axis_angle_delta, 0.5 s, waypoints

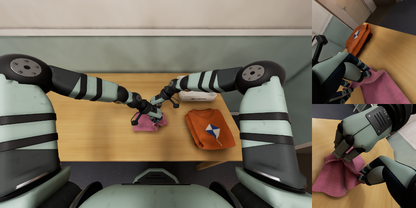R 497 0 92, 1 0 -100, -4 100 0, 0, tips 9 31 105, 14 44 106, 3 43 105, -10 38 102. L 411 -1 94, 0 0 -100, -3 100 0, 0, tips 11 -30 104, 16 -42 105, 4 -43 106, -11 -39 103. Base. Head 0 52. Camera 130 0 617, 61 0 -79, 0 -100 0

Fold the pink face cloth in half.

right position: -0.2 4.0 -0.3; rotation: 0.61 0.55 -0.57 0.7; gripper: 0.0; thumb: 0.6 2.4 -1.0; index: 0.2 -1.3 -0.6; middle: 0.0 -0.5 -0.3; ring: 0.0 0.0 0.0
left position: -0.2 3.5 -0.3; rotation: -0.13 -0.12 0.98 0.5; thumb: 0.4 -2.0 -0.8; index: 0.1 1.3 -0.6; middle: 0.0 0.7 -0.3; ring: 0.0 0.0 0.0
base: 0.0 0.0 0.0
